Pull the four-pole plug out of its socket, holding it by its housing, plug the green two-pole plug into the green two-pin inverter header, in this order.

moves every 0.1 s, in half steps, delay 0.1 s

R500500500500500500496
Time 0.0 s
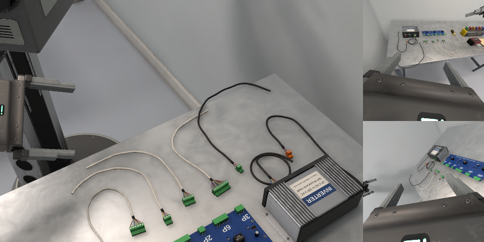C545 R447634385588539525507543410110e323600384 L492634507523544413403510480110e494623623

R512506501499504503500
R529518507498508505493
R556534512498516510500
R577546516496522515493
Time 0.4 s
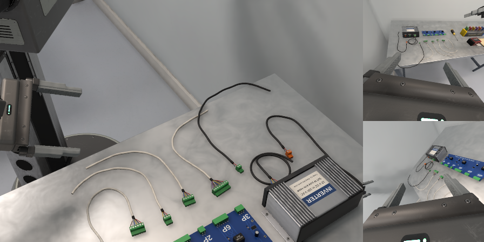C545 R451636385588541522503542409099e325599382 L492634507523544413403510480110e494623623

R591554518495526518500
R596558518493528519493
R596560518493530519500
R594558519493530519493
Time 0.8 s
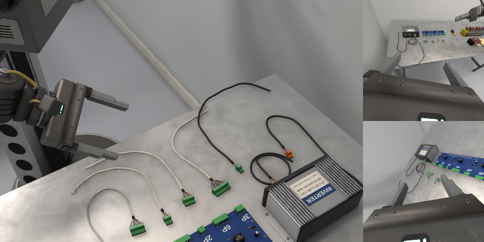C545 R468647389585552505482538409085e346601369 L492634507523544413403510480110e494623623

R594558519495530518500
R593558517495530518493e725616478
R589552517494528516500e715584505
R580544517494526516500e689536521
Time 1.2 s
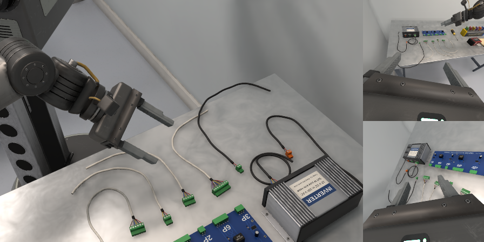C545 R487659392577562488460532414071e383620359 L492634507523544413403510480110e494623623

R571540516493524514493e658490530
R571542516494524516500e646452538
R575544515494524516500e642436548
R581548514492526517493e641436566
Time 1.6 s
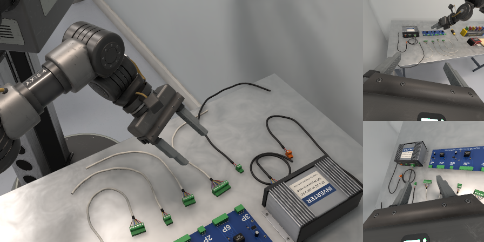C545 R501667396568569474445525421064e416621364 L492634507523544413403510480110e494623623

R584552517493528519500e644450582
R590552519493530519493e641450599
R589558522494530520500e631458612
R590554521493530519493e622462625
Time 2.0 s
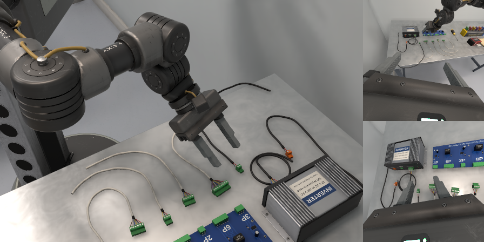C545 R518678399553575460429514431050e443611379 L492634507523544413403510480110e494623623

R589552522495530518500e614476637
R576544518496524515497e589490625
R559534515496520511500
R536520508497512508500
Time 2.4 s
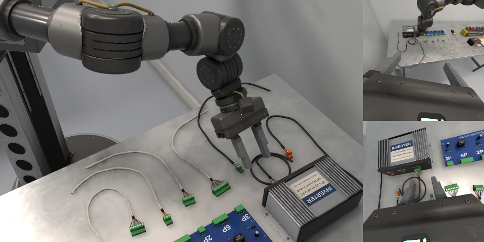C545 R535688403536578449416502445040e465606404 L492634507523544413403510480110e494623623

R515512504
hold
hold
hold
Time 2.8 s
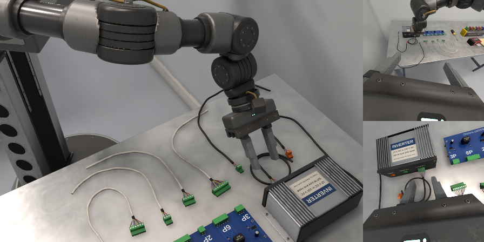C545 R538690404532578447414500448040e470608413 L492634507523544413403510480110e494623623

R510514487499500498497
R518528472499500498494
R523538463
R522534466
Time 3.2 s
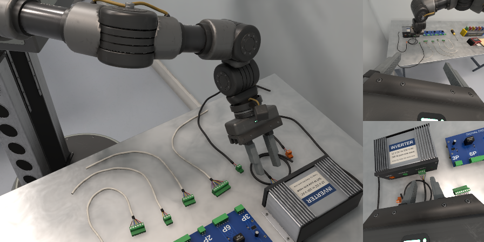C545 R540693401532578446414500449034e470611412 L492634507523544413403510480110e494623623

R516528477
R511520484
R505512491
hold
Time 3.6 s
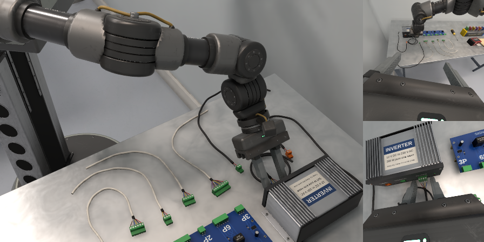C545 R543698396532578446414500448034e471615413 L492634507523544413403510480110e494623623

hold
hold
R501498502500500500476
hold
hold
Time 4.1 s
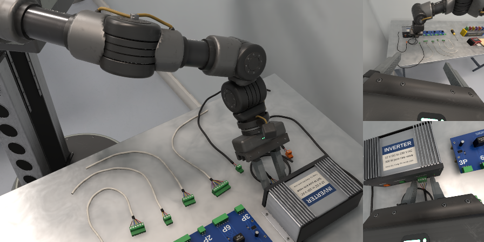C545 R543699396532578446414500448034e471616413 L492634507523544413403510480110e494623623

R499500498
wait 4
R497500503
R496500506
R494498511
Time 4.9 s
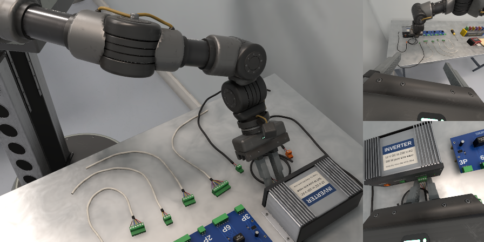C545 R543699396532578446414500448020e471616413 L492634507523544413403510480110e494623623

R491498515
R488498518
R486498522
R484498527
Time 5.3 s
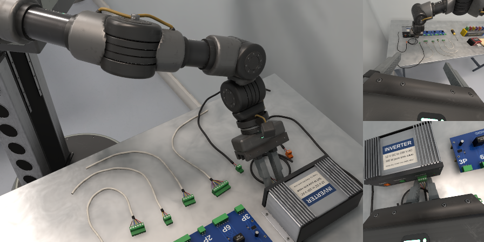C545 R543699396533577446414500449020e471616413 L492634507522544413403510480110e494623623

R483498530
hold
R497502503
hold
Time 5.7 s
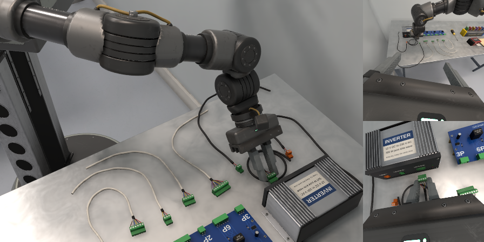C545 R540698401533578446414500448020e471615413 L492634508523544413403510480110e494623623

R500500500
hold
R502500504503500501500
R505502506509502505500
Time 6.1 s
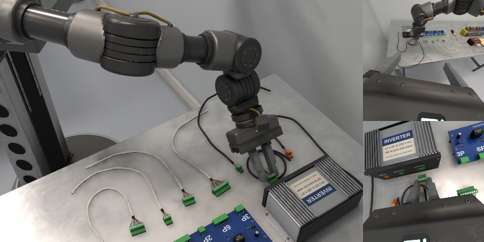C545 R540698401532578446414500448020e471615413 L492634507523544413403510480110e494623623

R509504509517504510500
R513506514526508515500
R514506518529508516500
R513506518525506513500
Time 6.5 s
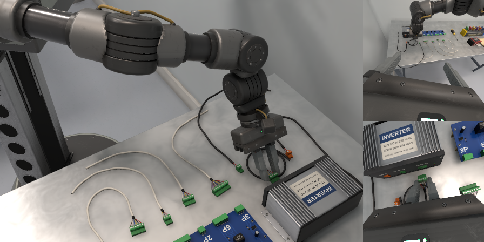C545 R542699402526585454413500451020e472616415 L492634507523544413403510480110e494623623

R509508511517504510500
R505514506
R503514501503502501513
R503508501500500500500
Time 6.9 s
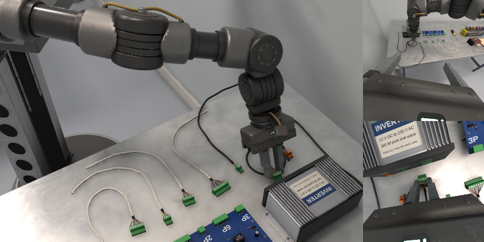C545 R544701405518592465411500454020e474618421 L492634507523544413403510480110e494623623

hold
R500502500
hold
hold
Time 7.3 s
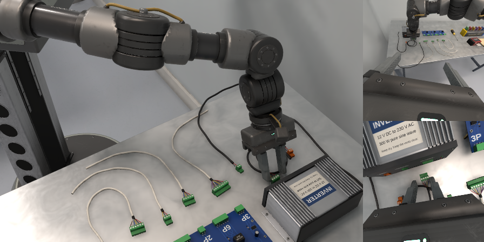C545 R544702405518592465411500454033e475619422 L492634507523544413403510480110e494623623

R493478503
R483458512
R461444522494496496500
R441452529485492491495e473440444
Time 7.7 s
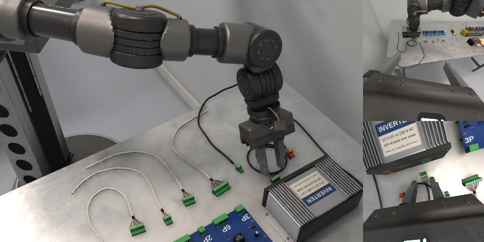C545 R542697407519592465411500454033e474616419 L492634507523544413403510480110e494623623

R425472534476486486500e473438455
R420498532474484485500e482456475
R433520526481488491500
R452526519e500500500
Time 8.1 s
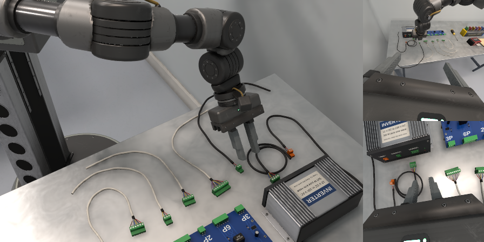C545 R528693413531583454416501446028e469605411 L492634507523544413403510480110e494623623

R476520511497500499500e502502504
R489510505e502500504
Re501500502
hold
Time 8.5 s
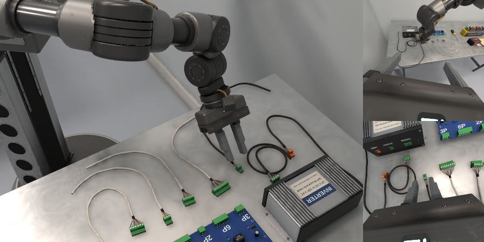C545 R523696415532582452417500445028e469606411 L492634507523544413403510480110e494623623

hold
R498512496501496502491
R495522494501494502500
R496526491
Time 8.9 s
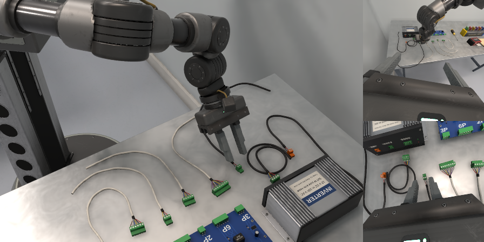C545 R523697415532582453417500444022e469606410 L492634507523544413403510480110e494623623

R500522491
R505520491
R505516491
R504510494
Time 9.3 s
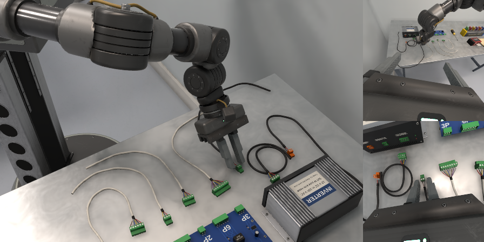C545 R523702413532582453418500443019e469609409 L492634507523544413403510480110e494623623

hold
R500500500
hold
R500500500500498500481
hold
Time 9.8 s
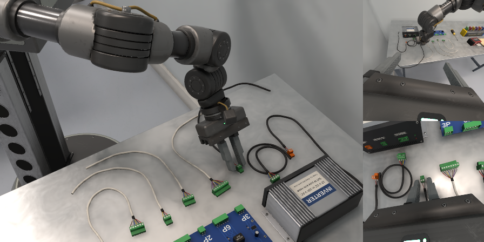C545 R524703412532582453418500443019e469610409 L492634507523544413403510480110e494623623

R500500500500500500500
hold
hold
hold
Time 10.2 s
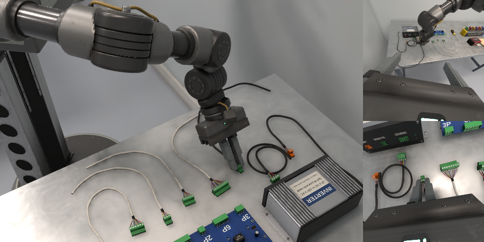C545 R524703412533582453418500442009e469610409 L492634507523544413403510480110e494623623

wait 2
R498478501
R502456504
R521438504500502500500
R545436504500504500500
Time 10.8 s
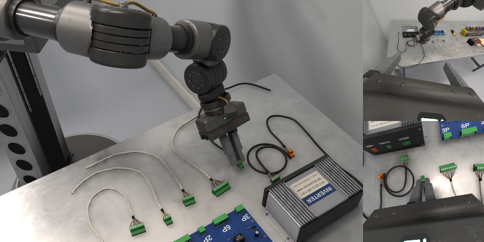C545 R524698413533582453418500442009e468607408 L492634507523544413403510480110e494623623

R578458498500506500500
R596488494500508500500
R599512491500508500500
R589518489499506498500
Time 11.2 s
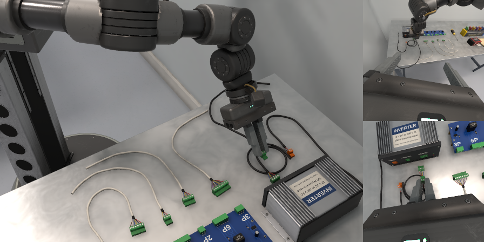C545 R539691412530583452416499446009e472605416 L492634507523544413403510480110e494623623

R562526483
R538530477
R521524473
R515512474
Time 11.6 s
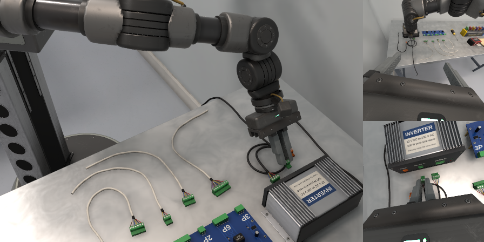C545 R551696409529582451414500448009e477614428 L492634507523544413403510480110e494623623

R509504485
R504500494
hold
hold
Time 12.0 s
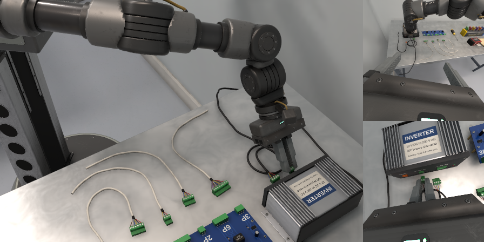C545 R552697406530582451415500448009e477617428 L492634507523544413403510480110e494623623

hold
hold
hold
hold
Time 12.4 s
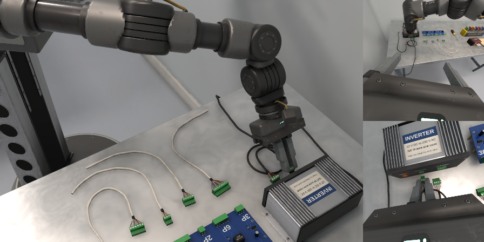C545 R552697406530582451415500448009e477617428 L492634507523544413403510480110e494623623

hold
hold
hold
hold
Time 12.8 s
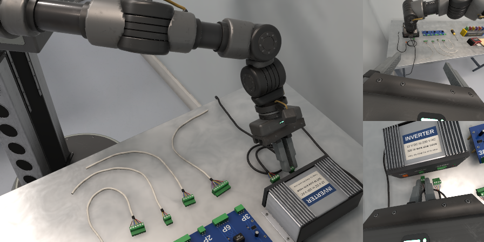C545 R552697406530582451415500448009e477617428 L492634507523544413403510480110e494623623

hold
hold
hold
hold
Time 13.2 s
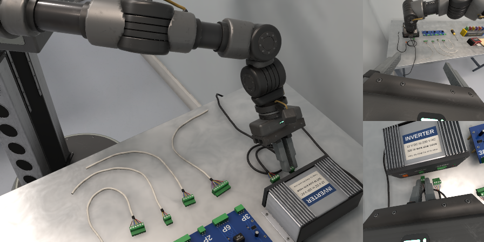C545 R552697406530582451415500448009e477617428 L492634507523544413403510480110e494623623

hold
hold
hold
hold
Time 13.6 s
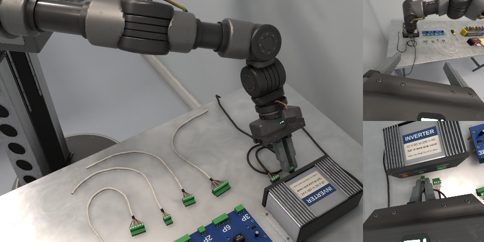C545 R552697406530582451415500448009e477617428 L492634507523544413403510480110e494623623

hold
hold
hold
hold
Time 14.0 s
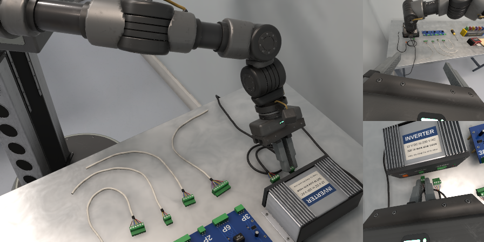C545 R552697406530582451415500448009e477617428 L492634507523544413403510480110e494623623

R500500500495500498500
R502500499489500494500
R503500497482500488500
R504500494478500486500
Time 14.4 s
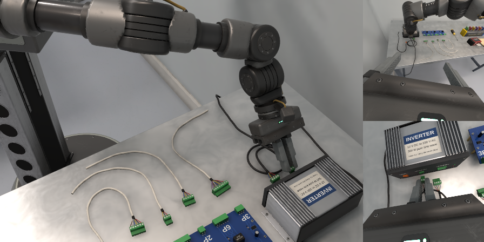C545 R552697406532579447415499448009e477617429 L492634507523544413403510480110e494623623

R502500495479500487500e501516502
R503500497485500491500
R502500495491500495500
R504500494e499508498
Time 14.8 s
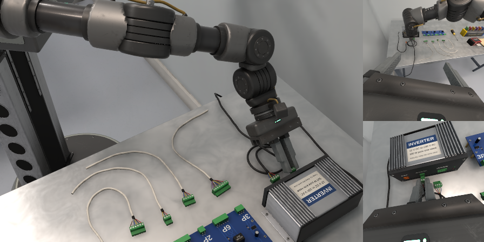C545 R553697405537569438415500448009e477619429 L492634507523544413403510480110e494623623

R504498494e498508496
R502500495e499504494
R504500494e500502500
R505500491e500504500
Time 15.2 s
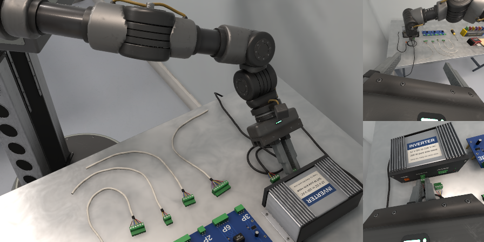C545 R554697404538569438415500448009e477621429 L492634507523544413403510480110e494623623

R506502489
R508502488
hold
hold
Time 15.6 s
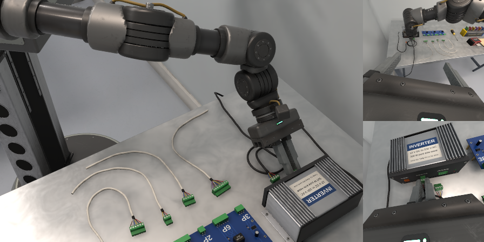C545 R554697403537569438415499448009e477621429 L491634508523544413403510480110e494623623

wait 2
R505502491
hold
R508504488
R509504485
R510504483
